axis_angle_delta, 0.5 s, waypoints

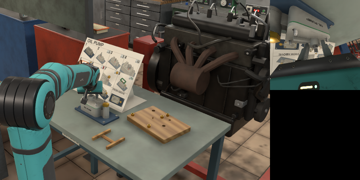R 541 409 924, 43 49 -76, -75 66 0, 41. Camera -257 -671 1583, 64 64 -42, 71 -70 4

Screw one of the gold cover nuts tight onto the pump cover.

position: 0.1 -0.1 2.2; rotation: -0.62 -0.55 0.56 0.1
